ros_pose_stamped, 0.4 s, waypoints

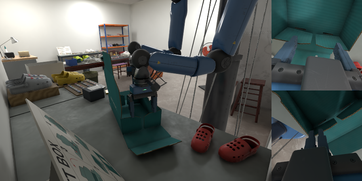R 408 -112 120, 4 15 -99, 92 -39 -2, 10. L 463 138 93, -1 1 -100, -100 -2 1, 92. Base. Camera 654 641 387, -29 -89 -34, -95 32 -4
right_pose: {position: {x: 0.4081, y: -0.1124, z: 0.1204}, orientation: {x: -0.833, y: -0.548, z: -0.059, w: 0.050}}
right_gripper: {position: 0.0103}
left_pose: {position: {x: 0.4632, y: 0.1377, z: 0.0930}, orientation: {x: -0.715, y: 0.700, z: 0.006, w: 0.002}}
left_gripper: {position: 0.0920}
base: {forward: 0.0000, left: 0.0000, turn_left: 0.000}

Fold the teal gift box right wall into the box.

right_pose: {position: {x: 0.4350, y: -0.2051, z: 0.1186}, orientation: {x: -0.889, y: -0.442, z: -0.087, w: 0.078}}
right_gripper: {position: 0.0000}
left_pose: {position: {x: 0.4663, y: 0.1381, z: 0.0766}, orientation: {x: -0.713, y: 0.701, z: 0.014, w: -0.012}}
left_gripper: {position: 0.0940}
base: {forward: -0.0001, left: 0.0001, turn_left: 0.000}
